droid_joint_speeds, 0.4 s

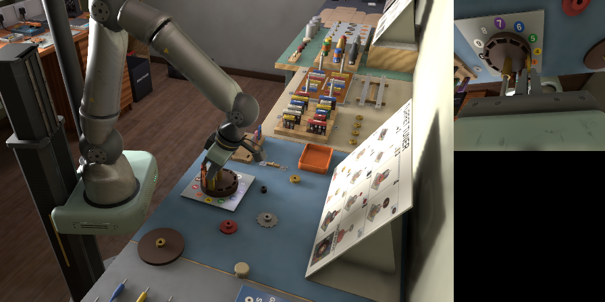R joints -5 10 -22 120 5 73 2, 349 -71 83, -35 13 -93, -37 -93 0, 5. Torso joints 370. Base. Camera 433 -862 703, -5 82 -57, 100 5 -1

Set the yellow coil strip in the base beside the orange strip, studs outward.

[0.00, 0.00, 0.00, 0.00, 0.00, 0.00, 0.00, 0.82, 0.000, 0.000, 0.000, 0.000]
